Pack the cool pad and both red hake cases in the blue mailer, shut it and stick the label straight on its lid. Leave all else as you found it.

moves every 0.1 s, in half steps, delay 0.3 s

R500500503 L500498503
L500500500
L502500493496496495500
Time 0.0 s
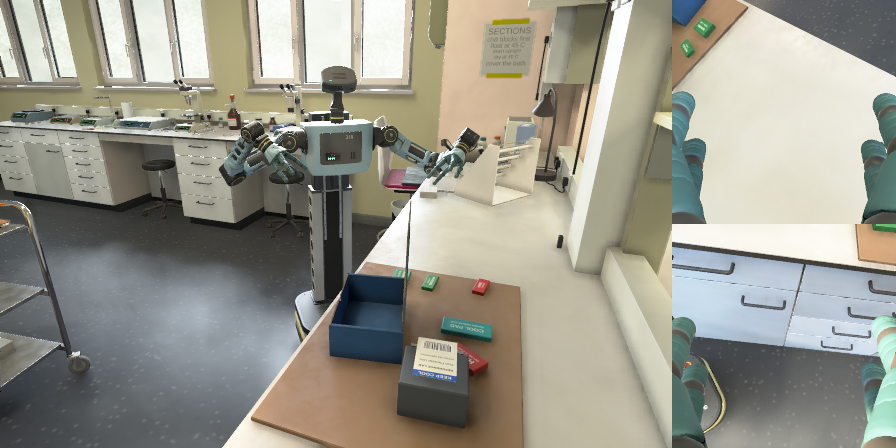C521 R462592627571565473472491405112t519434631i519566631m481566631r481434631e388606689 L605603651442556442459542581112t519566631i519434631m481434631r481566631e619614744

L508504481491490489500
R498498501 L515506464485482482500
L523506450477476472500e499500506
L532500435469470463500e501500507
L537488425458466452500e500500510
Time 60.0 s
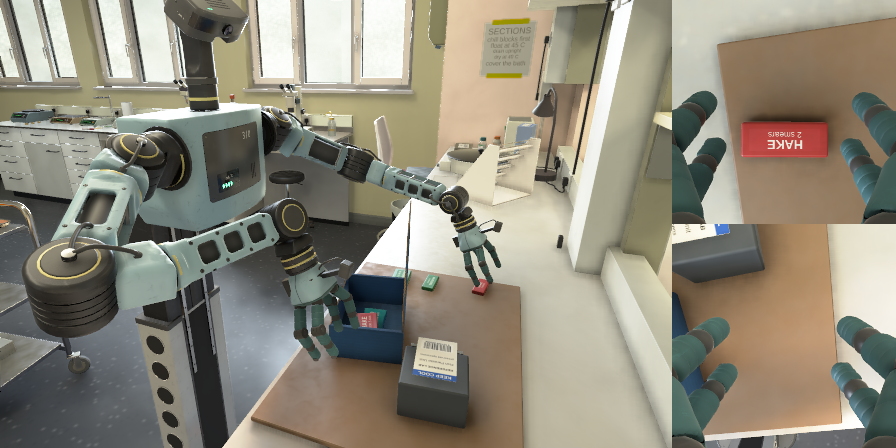C521 R499608401539590480455500410069t519457631i519542631m481543631r481457631e421558360 L604635506542587474448500414086t519552632i519449633m481450632r481550632e514569556

hold
hold
hold
Lt500494500i500506500m500505500r500494500
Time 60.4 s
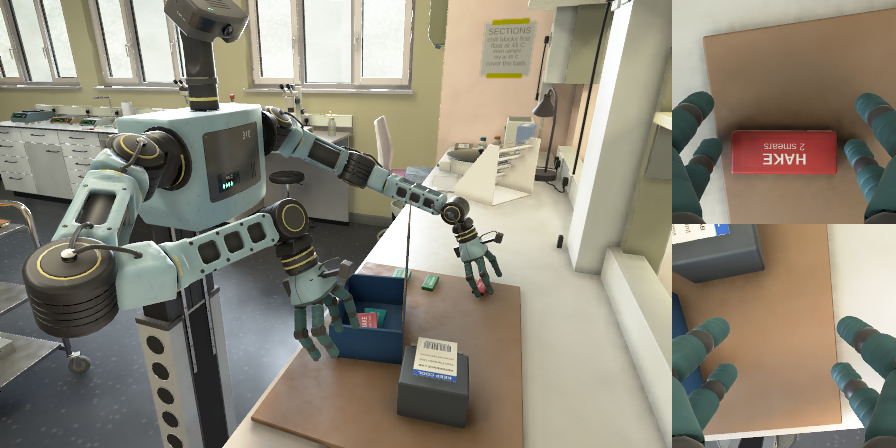C521 R499608401539590480455500410069t519457631i519542631m481543631r481457631e421558360 L605641505542587474448500415092t519554631i519446631m481446631r481554631e514571550

Lt500498500i500502500m500502500r500498500
Lt500493501i500510501m500510501r500489501
Lt500488501i500519501m500519501r500479501
Lt500484500i500525500m500525500r500473500
Lt500487499i500520499m500524499
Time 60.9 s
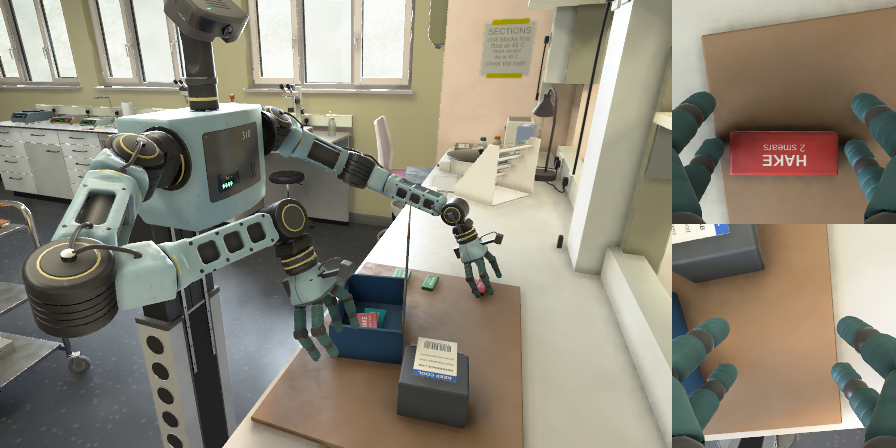C521 R499608401539590480455500410069t519457631i519542631m481543631r481457631e421558360 L605641505542587474448500414087t519551631i519448631m481448631r481553631e514571550

Lr500480499
Lt500507500i500488499m500506499r500499499
Lr500498499
Lm500507498
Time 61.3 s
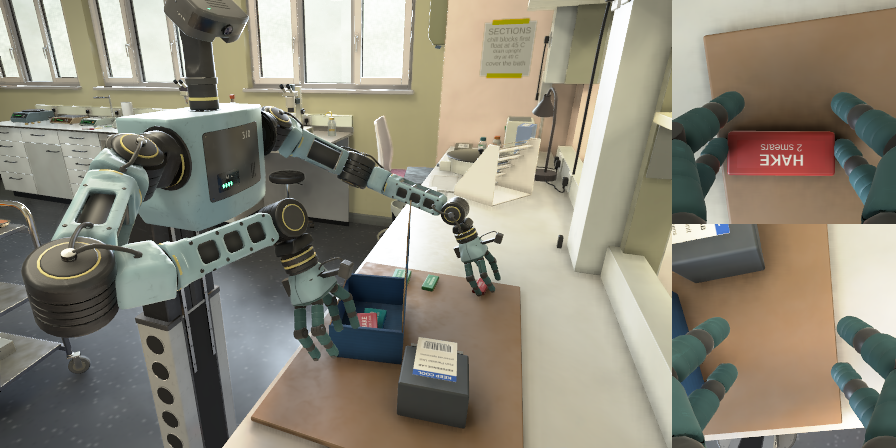C521 R499608401539590480456500410069t519457631i519542631m481543631r481457631e422558360 L605641505542587474448499414052t519537631i519469632m481452632r481544632e514571550

Lm500509499
Lm500510499
Lm500510500r500497500
L497494500m500510500r500495501
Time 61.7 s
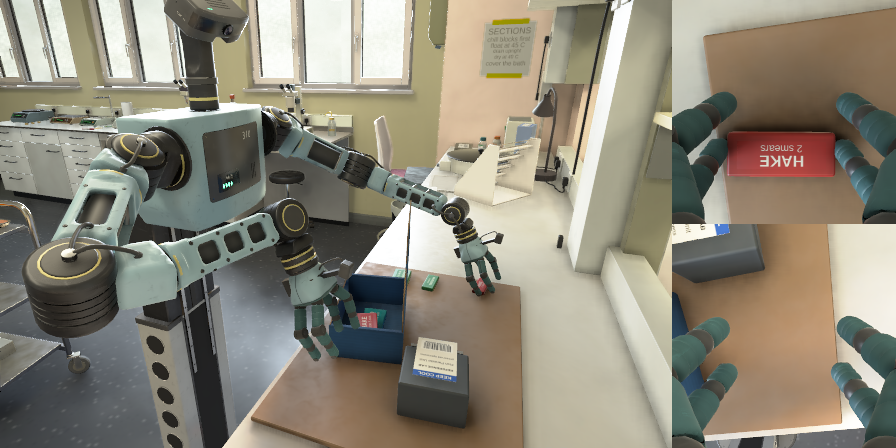C521 R499608401539590480456500410069t519457631i519542631m481543631r481457631e422558360 L605641505542587474448499414067t519543631i519460631m481452631r481545631e514571550

L497486500m500510500
L496470501m500511501r500493501
L494450502
L493430504r500490501
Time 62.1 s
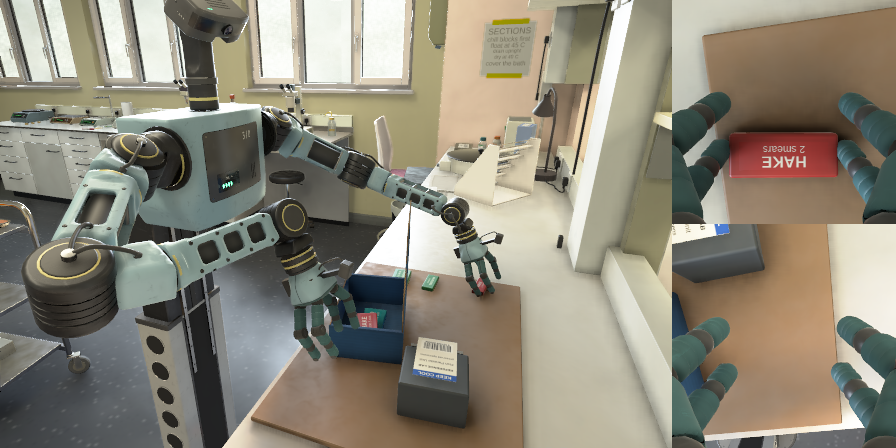C521 R499608401539590480455500410069t519457631i519542631m481543631r481457631e421558360 L605641505542587474448500414070t519543631i519457631m481454630r481547631e514571550

L493418504m500510500r500489500
L493426504m500510500r500488500
L493442504r500487500
L494466502r500487500
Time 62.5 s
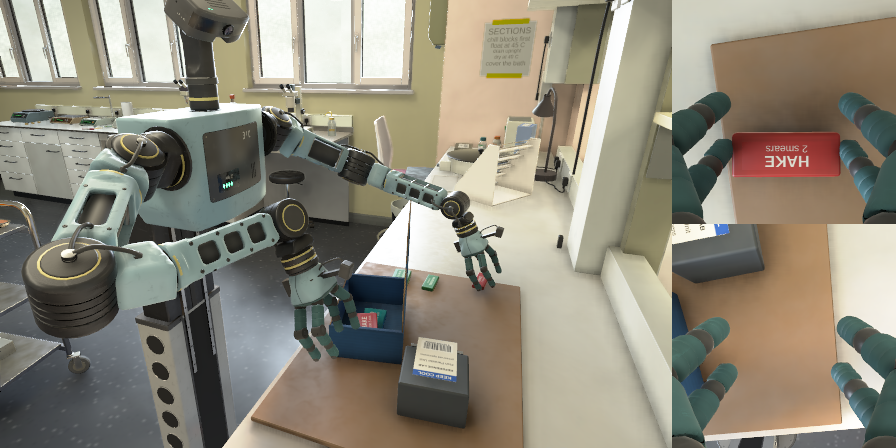C521 R499608401539590480455500410069t519457631i519542631m481543631r481457631e421558360 L604633505543587474448500414070t519543631i519457631m481456631r481548631e514568555

L496482501m500511500r500486500
Lr500485500
hold
Lm500512500r500484500
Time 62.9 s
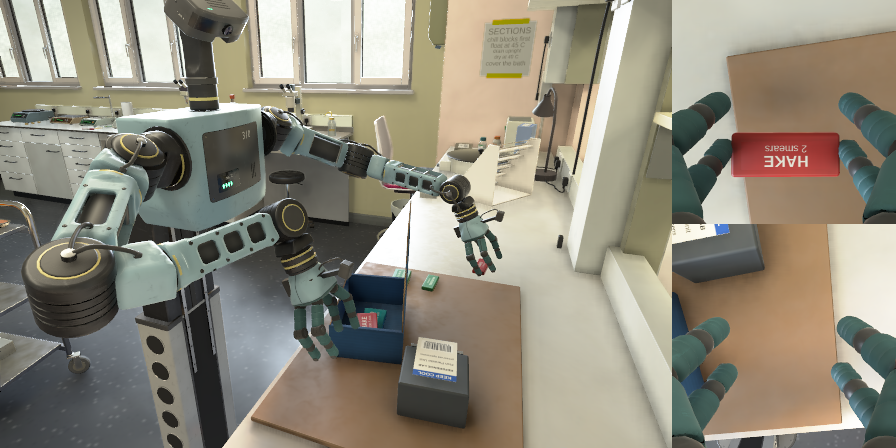C521 R499608401539590480455500410069t519457631i519542631m481543631r481457631e421558360 L604625506543587474448500414070t519544631i519457631m481455631r481547631e514566558

Lr500484500
R498498501500498500500t500513500i500488500m500488500r500512500 L496494498m500513500r500483499
R503496503500494500500 L489486493
R511490507500486500500t500512500i500488500m500488500r500512500 L479470484499502498500m500514500r500482499
R520482512500478500500t500512500i500488500m500488500r500512500 L466452474500506497500m500515500
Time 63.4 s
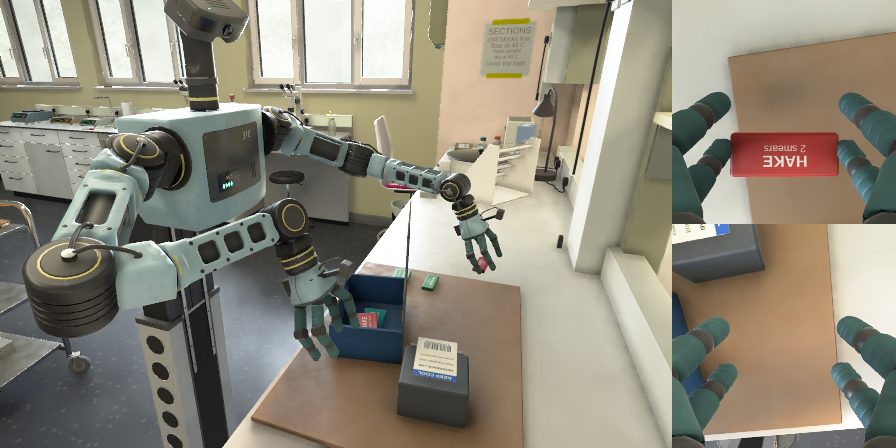C521 R499608401539590480456500410069t519457631i519542631m481543631r481457631e421558360 L604624506542587474448500414070t519544631i519457631m481455631r481546631e514565559

R532476517502468499500t500511500i500488500m500488500r500512500 L453430461500510497500m500516500r500482500
R541470521500458497500t500502499i500496499m500496499r500504499 L439412452500512497500
R546468524502452499500t500506498i500489497m500488497r500511497 L433400444499514498500m500517500r500481500
R546466524500450497500t500501500i500498500m500497500r500503500 L428396441499516498500r500481499
